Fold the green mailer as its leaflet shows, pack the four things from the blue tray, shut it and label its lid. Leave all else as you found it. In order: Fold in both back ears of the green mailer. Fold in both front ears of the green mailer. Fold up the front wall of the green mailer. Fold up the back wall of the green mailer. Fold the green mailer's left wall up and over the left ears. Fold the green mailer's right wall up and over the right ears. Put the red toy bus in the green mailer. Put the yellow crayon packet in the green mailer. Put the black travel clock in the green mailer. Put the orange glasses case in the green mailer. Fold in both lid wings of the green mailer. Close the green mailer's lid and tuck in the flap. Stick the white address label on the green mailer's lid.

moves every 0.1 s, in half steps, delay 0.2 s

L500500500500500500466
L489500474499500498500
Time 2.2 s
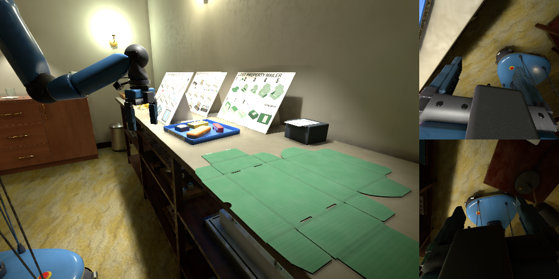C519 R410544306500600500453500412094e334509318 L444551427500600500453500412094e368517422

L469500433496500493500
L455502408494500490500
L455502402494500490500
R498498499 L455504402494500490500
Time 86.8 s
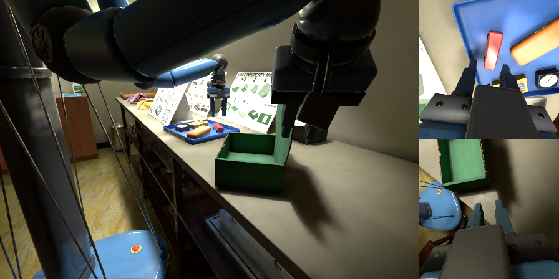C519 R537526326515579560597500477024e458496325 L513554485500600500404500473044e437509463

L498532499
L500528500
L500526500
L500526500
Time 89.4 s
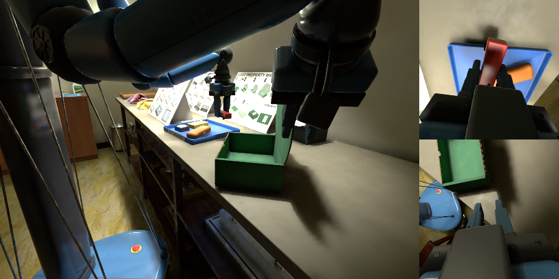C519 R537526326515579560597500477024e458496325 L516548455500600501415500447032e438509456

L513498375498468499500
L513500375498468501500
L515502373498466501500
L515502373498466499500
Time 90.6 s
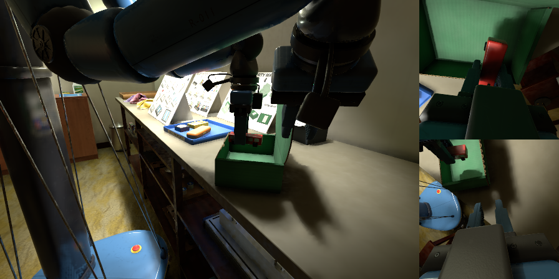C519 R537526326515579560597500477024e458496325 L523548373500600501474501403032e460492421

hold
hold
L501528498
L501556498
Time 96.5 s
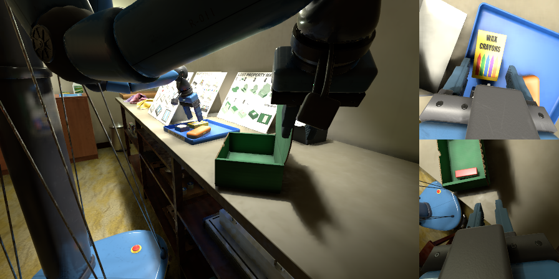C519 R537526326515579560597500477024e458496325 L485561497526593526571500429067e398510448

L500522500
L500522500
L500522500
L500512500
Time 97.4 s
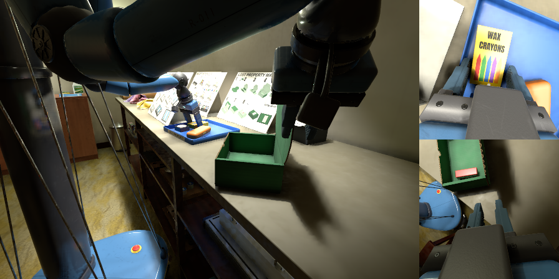C519 R537526326515579560597500477024e458496325 L485568498526593526571500429067e398510448

L500498500500500500460
L500500500500500500490
L500500500500500500490
L500494500500500500490
L500464500
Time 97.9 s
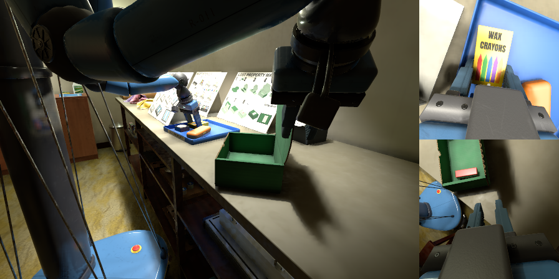C519 R537526326515579560597500477024e458496325 L485568498526593526571500429054e398510448

L501430498
L508416488500504500500
L522420473500510500500
L546444447500520500500
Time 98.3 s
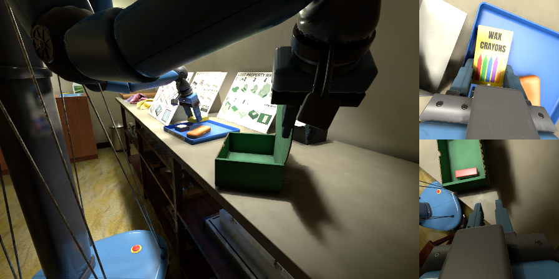C519 R537526326515579560597500477024e458496325 L486556496527593526570500428054e398510448

L566470421500528500500
L574484409500532500500
L571488402500532500500
L565490396498532499500
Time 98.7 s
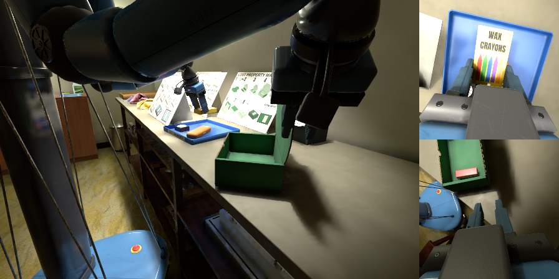C519 R537526326515579560597500477024e458496325 L498547481531593521555501417054e404511454

L557494394498534499500
L548498389498534499500
L545500386500532500500
L543500385500532500500
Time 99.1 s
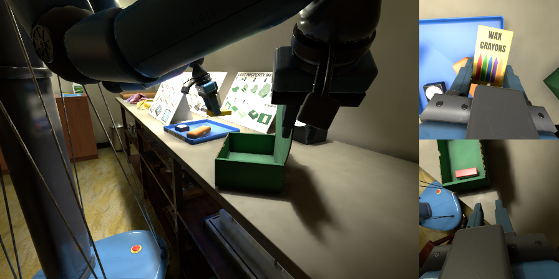C519 R537526326515579560597500477024e458496325 L510546461535593514536501407054e411512456

L540502387498532499500
L541502385498532499500
L541502385498534499500
L541502385498534499500
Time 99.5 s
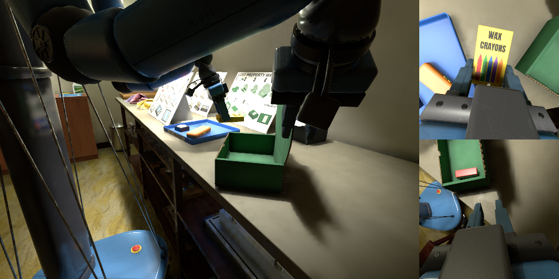C519 R537526326515579560597500477024e458496325 L520546433537593505510501401054e424512453

L539502384498532499500
L539502384498532499500
L536502394500530500500
L523500434500520500500
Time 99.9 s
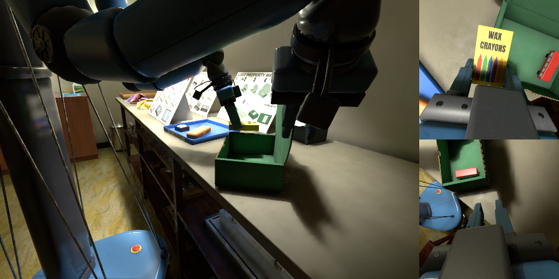C519 R537526326515579560597500477024e458496325 L527547410537593496489501401054e433510448

L508500477
hold
hold
hold
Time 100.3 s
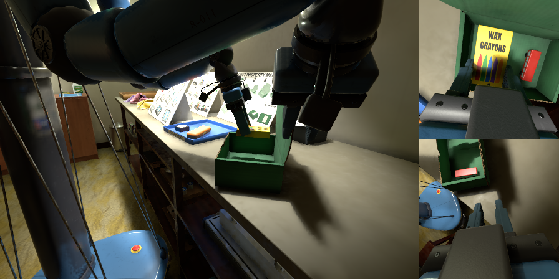C519 R537527325515579560597500477024e458496325 L531547398536593492477501403054e441507442

hold
L502526499
L505554497
L502564499
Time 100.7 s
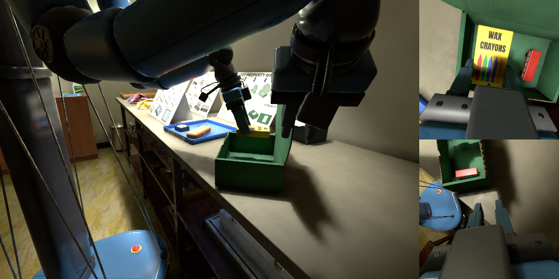C519 R537526326515579560597500477024e458496325 L531548399536593492477501403054e441507442

L500562500
L498554501
L498544501
L498534499
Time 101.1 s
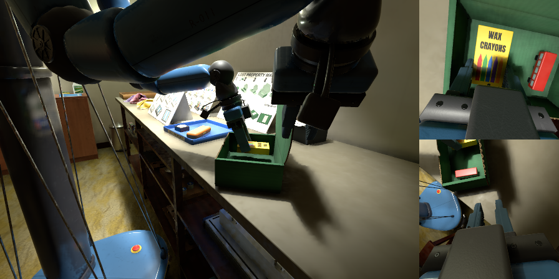C519 R537526326515579560597500477024e458496325 L532563398536593492477501403054e441507442

L500524500
L500510500
hold
hold
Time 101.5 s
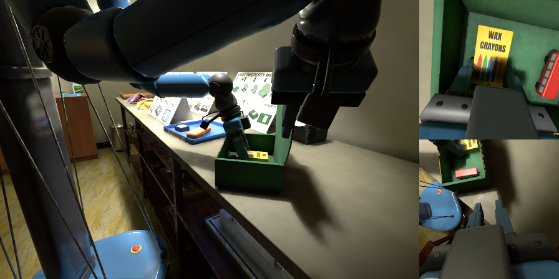C519 R537526326515579560597500477024e458496325 L532569398536593492477501403054e441507442

hold
L500500500500500500514
L500500500500500500508
hold
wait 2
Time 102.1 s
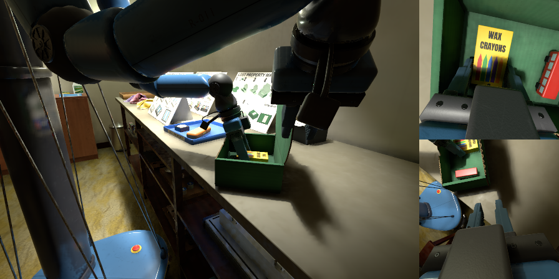C519 R537526326515579560597500477024e458496325 L532569398536593492477500403065e441507442

hold
L498492499
L500460500
L499424502
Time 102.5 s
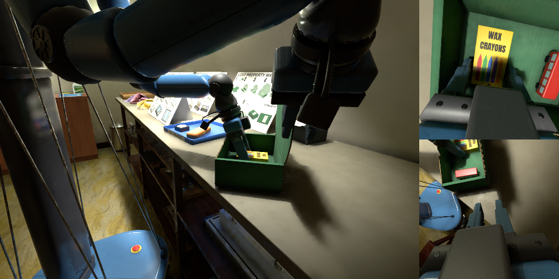C519 R537526326515579560597500477024e458496325 L532568398536593492477501403062e441507442

L499408502
L494410507502500501500
L473436538509508505500
L446468572516514509500
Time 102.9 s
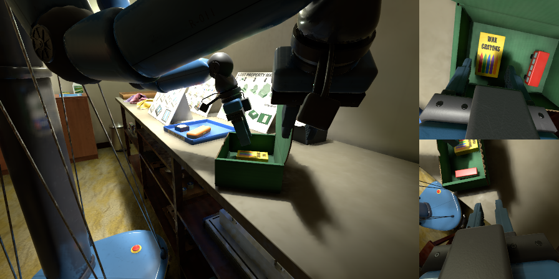C519 R537526326515579560597500477024e458496325 L531550399536593492477501403062e440507442

L433490591520518510500
L429500598521518512500
L426504600521518514500
L429504598520518516500
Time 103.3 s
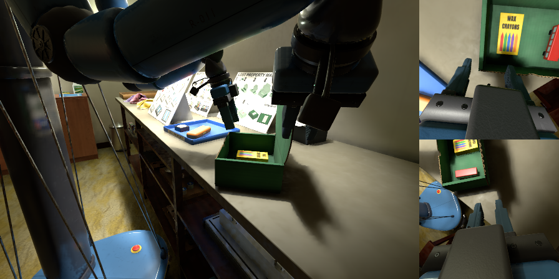C519 R537526326515579560597500477024e458496325 L520546414531595499466510406062e434510447

L429504598518518518500
L429506598516518517500
L426510600514518518500
L426512600512518522500
